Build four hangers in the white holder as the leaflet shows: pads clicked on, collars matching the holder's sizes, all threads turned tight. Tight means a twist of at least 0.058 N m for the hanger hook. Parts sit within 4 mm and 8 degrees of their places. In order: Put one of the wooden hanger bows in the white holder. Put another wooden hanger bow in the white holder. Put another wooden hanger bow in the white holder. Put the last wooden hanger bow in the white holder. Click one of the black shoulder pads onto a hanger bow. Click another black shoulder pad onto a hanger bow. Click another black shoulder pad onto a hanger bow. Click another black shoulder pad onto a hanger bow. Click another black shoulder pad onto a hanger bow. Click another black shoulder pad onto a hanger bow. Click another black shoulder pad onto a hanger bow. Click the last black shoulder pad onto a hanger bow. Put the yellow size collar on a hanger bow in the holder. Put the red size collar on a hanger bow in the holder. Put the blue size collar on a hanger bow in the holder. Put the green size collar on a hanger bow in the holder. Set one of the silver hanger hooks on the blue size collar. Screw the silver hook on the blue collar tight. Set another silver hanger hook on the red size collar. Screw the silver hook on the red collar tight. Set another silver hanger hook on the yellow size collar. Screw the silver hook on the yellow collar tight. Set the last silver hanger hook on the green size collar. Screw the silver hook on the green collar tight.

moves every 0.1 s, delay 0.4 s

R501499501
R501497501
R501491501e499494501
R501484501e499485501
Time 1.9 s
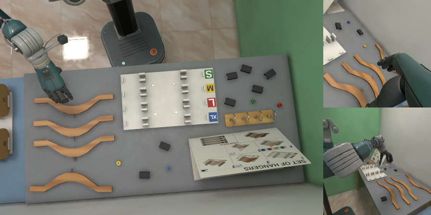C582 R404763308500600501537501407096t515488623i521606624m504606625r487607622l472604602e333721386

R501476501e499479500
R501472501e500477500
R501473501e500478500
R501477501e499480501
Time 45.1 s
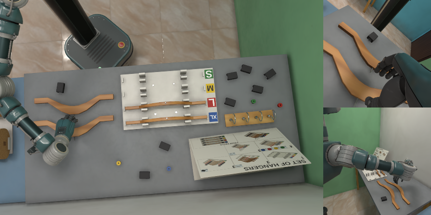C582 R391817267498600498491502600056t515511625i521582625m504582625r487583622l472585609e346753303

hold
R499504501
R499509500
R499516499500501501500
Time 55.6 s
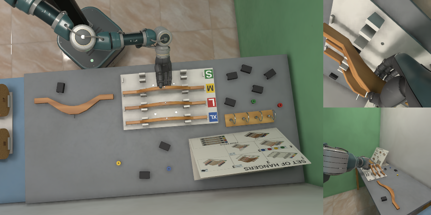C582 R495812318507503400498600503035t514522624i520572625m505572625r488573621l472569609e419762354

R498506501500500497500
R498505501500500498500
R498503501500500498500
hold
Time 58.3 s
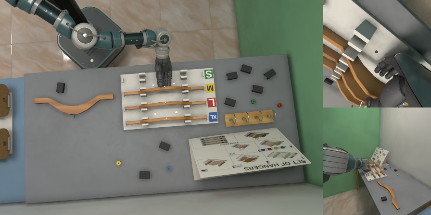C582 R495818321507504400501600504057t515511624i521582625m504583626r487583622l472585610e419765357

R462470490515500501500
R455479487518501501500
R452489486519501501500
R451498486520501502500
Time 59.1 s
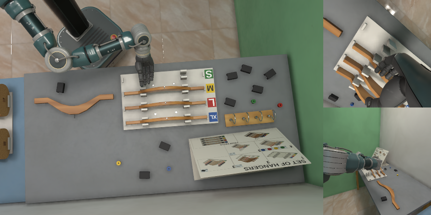C582 R472803319507535407498594535057t515511624i521582625m504583626r487583622l472585610e399759332

R451505485520501502500
R451504486520501502500
R452505486520500502500
R452505485520500501500
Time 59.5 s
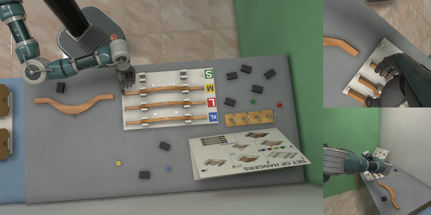C582 R452806313505560420496580560057t515511624i521582625m504583626r487583622l472585610e378760321

R452505485520501501500
R452505485520501502500
R452506485520500502500
R452506485520500501500
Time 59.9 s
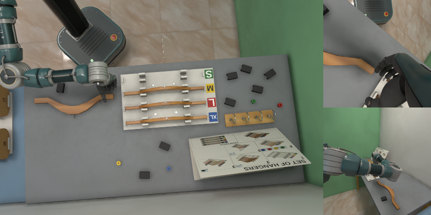C582 R431809307503581441494559580057t515511624i521582625m504583626r487583622l472585610e357759317

R452506485520500501500
R453507485519500502500
R456509486518500502500e489496501
R466513490515500501500
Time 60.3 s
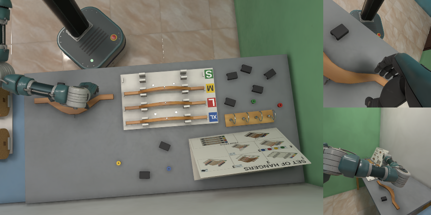C582 R411812301500594467493533594057t515511624i521582625m504583626r487583622l472585610e341757317

R476515493510501501500
R488515498505500501500
R495512500
hold
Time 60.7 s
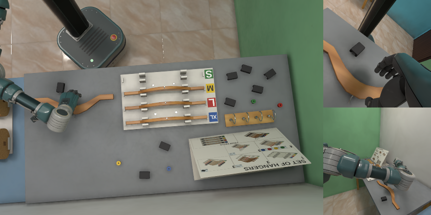C582 R392816295498600494493506600057t515511624i521582625m504583626r487583622l472585610e333755317

R500502501
hold
hold
hold
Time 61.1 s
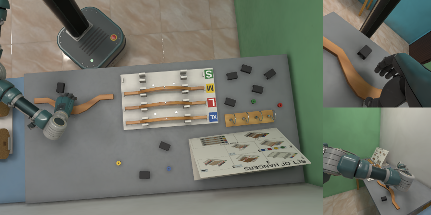C582 R387821294497600501493499600057t515511624i521582625m504583626r487583622l472585610e333757318

hold
R500498502
R501498502
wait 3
R499504501
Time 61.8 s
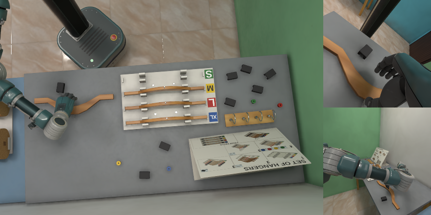C582 R388822294497600500493500600057t515511624i521582625m504583626r487583622l472585610e333757318

R499509500
R498516499500501501500
R499521498
R499522498
R499518499
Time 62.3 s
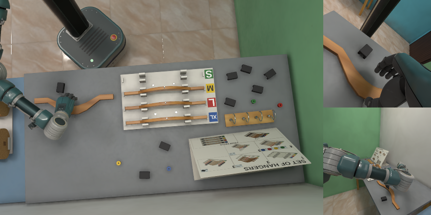C582 R388823294497600500493500600057t515511624i521582625m504583626r487583622l472585610e333757318

R499512501
R499507502
hold
hold
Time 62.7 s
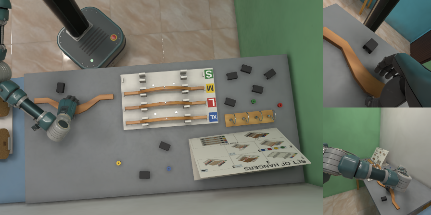C582 R387831292496600501493499600057t515511624i521582625m504583626r487583622l472585610e336761319

hold
R500499501t500506500i500494500m500494499r500494500l500496500
Rt500512500i500489500m500488499r500489500l500490500
Rt500512501i500488501m500488500r500488500l500490500
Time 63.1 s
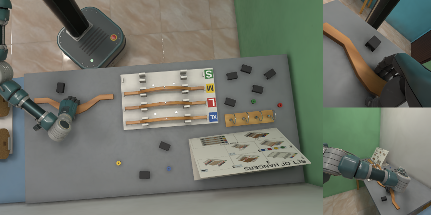C582 R387834292496600500493499600057t515511624i521582625m504583626r487583622l472585610e337762319

Rt500511500i500496500m500490500r500493500l500490499
Rt501505499i500498499m500501500r500498500l500497500
Rt502524493i500490497m500498498r500496499
Rt504539485i499480494m500493496r501494498
Rt504541483i499478493m500490496r501493498
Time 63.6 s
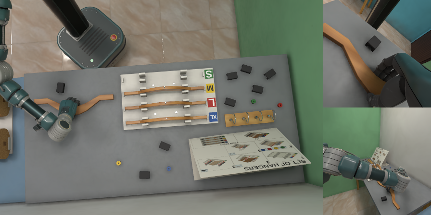C582 R387834292496600500493499600039t515519625i521573626m504572625r487572622l472575610e337762319

Rt504542482i499474492m501486496l501499500
Ri500473492l501496500
Rt503541482
hold
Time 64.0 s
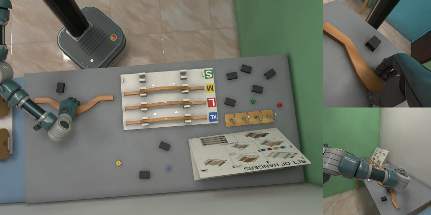C582 R387834292496600500493499600035t516523624i520574625m504573624r487573622l472573610e337762319

hold
R500494502
R501488502499501500500
R507479505496501500500
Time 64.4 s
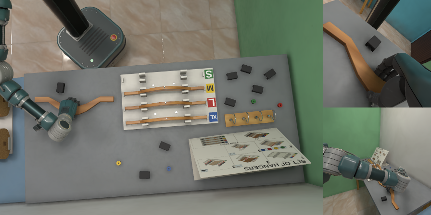C582 R387834292496600500493499600035t517523624i520573625m504572625r488572622l473570610e337762319

R515471508493500500500t501542482
R528468514489499499500
R537469518485500499500
R543472522482500499500e507492496
R545473522481500499500
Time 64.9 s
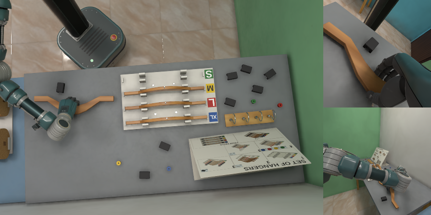C582 R388830293496600498494502600035t517523624i520573625m504572625r488572622l473570610e335760319

R545475522481500499500
R545476522481500498500
R545479522481500498500
R545482522481500499500
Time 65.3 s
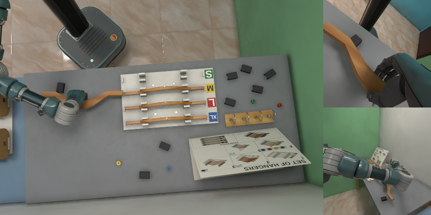C582 R402817298498597478494522597035t516523624i520573625m504572625r488572622l473570610e335757317

R546488522480500499500
R546493522480499499500
R545498521481499499500
R545499521481500499500t500542482
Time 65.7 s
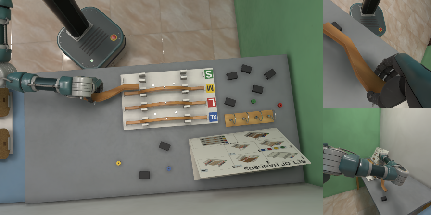C582 R421807306500588452495548587035t516523624i520573625m504572625r488572622l473570610e346757316

R545499521480500498500
R545500521480500498500
R545500521481499499500
R545501521481499499500t502541482i500475493
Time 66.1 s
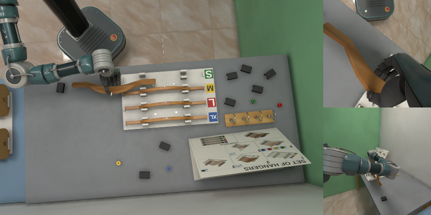C582 R440803314502571429495571571035t516523624i520573625m504572625r488572622l473570610e365759318

R545500521481500499500
R545500520480500499500
R545500520480499498500
R544501519481499499500t502540483i499476493m500487496r500493498
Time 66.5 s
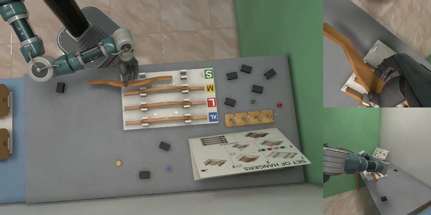C582 R459803322504548412497588548035t514523624i520573625m504572625r488573622l473570610e387760325

R539504517484499499500
R533506514486499499500
R521507509491499499500t502539484i500476493r500494499
R510506505495500500500
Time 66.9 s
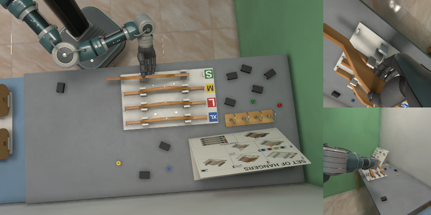C582 R478802330505521402499598521035t514523624i521573625m505572625r488573622l473570610e407759339

R502504501
hold
hold
hold
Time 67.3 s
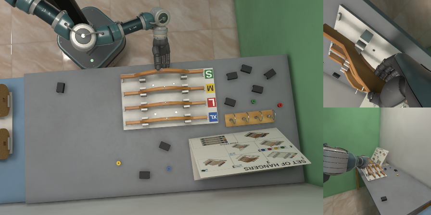C582 R492803336505501400501600501035t514523624i520573625m504572625r488573621l473570610e420759354

hold
hold
hold
R498501500
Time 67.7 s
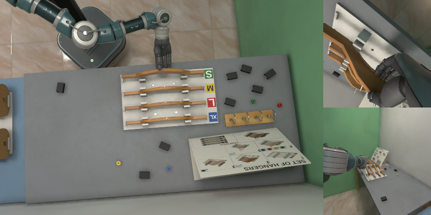C582 R493804336505500400501600500035t514523624i521573625m504572625r487573622l473570610e421760356

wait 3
R499500501501500500500
R499502501501499500500
R499504501502499500500t503538484i500477493
R499507502503499501500
R500512502503499501500
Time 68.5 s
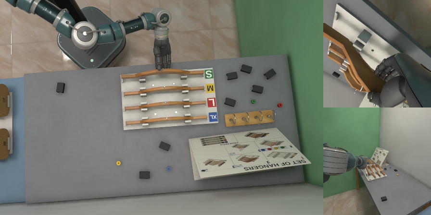C582 R493804336505500400501600500035t514523624i521573625m504572625r487573622l473570610e421760356

R500517501501499501500
R501518501500500501500t503540484
R502515502500500501500
R502510502
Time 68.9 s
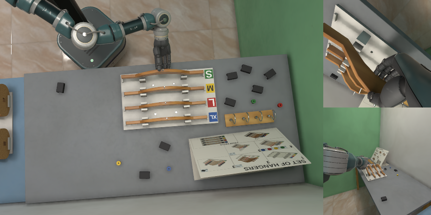C582 R493806336506503400500600503035t514523624i521573625m504572625r488573622l473570610e420761356

R502506501
R500506501500500498500
R498506501500500497500
R497506501
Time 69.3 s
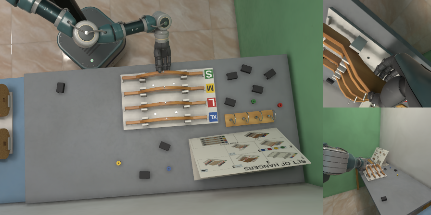C582 R493814336507504400498600504035t514523624i521573625m504572625r488574622l473570610e421764359

R498505501501500498500
hold
hold
Rt502531490i499482496m500491497r500495499
